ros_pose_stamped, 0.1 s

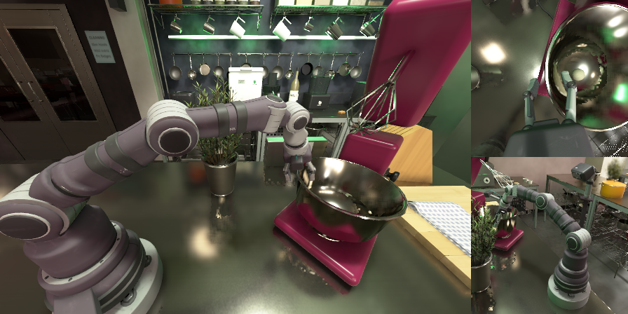R 409 -173 166, 46 -4 -89, 41 -88 26, 42. Camera 65 -278 411, 62 60 -51, 69 -72 0
pose: {position: {x: 0.4086, y: -0.1734, z: 0.1660}, orientation: {x: 0.942, y: 0.236, z: 0.224, w: 0.079}}
gripper: {position: 0.0421}

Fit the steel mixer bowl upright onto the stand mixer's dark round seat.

pose: {position: {x: 0.4065, y: -0.1727, z: 0.1716}, orientation: {x: 0.942, y: 0.236, z: 0.224, w: 0.079}}
